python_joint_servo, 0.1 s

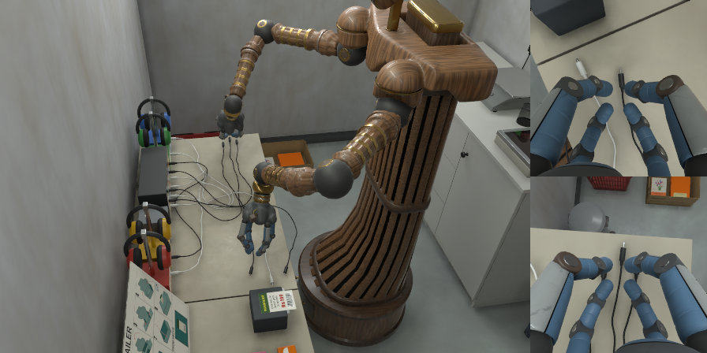R joints 50 88 -118 113 61 -94 -71, 603 -389 90, 5 -54 -84, -75 53 -39, 31, tips 0 -25 179, 25 0 179, 0 25 179, -25 0 179. L joints 53 95 -124 123 56 -83 -79, 577 380 85, 19 45 -87, 89 29 34, 30, tips 0 25 179, 25 0 179, 0 -25 179, -24 0 178. Torso joints 415. Base. Camera 723 1539 1381, -12 -76 -63, -99 15 1
right.servo_j([0.869, 1.544, -2.055, 1.965, 1.072, -1.648, -1.232])
right.gripper.move(0.031)
right.move_thumb(0.000, -0.025, 0.179)
right.move_index(0.025, 0.000, 0.179)
right.move_middle(0.000, 0.025, 0.179)
right.move_ring(-0.025, 0.000, 0.179)
left.servo_j([0.920, 1.651, -2.162, 2.141, 0.975, -1.444, -1.375])
left.gripper.move(0.030)
left.move_thumb(0.000, 0.025, 0.179)
left.move_index(0.025, 0.000, 0.179)
left.move_middle(0.000, -0.025, 0.179)
left.move_ring(-0.024, 0.000, 0.178)
torso.move(0.415)
base.move(0.000, 0.000, 0.000)

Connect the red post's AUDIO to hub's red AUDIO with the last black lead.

right.servo_j([0.927, 1.511, -2.084, 1.890, 1.070, -1.583, -1.243])
right.move_index(0.025, 0.001, 0.179)
left.servo_j([0.920, 1.605, -2.193, 2.041, 0.954, -1.421, -1.371])
left.move_index(0.024, 0.000, 0.179)
left.move_ring(-0.024, -0.001, 0.178)
torso.move(0.414)
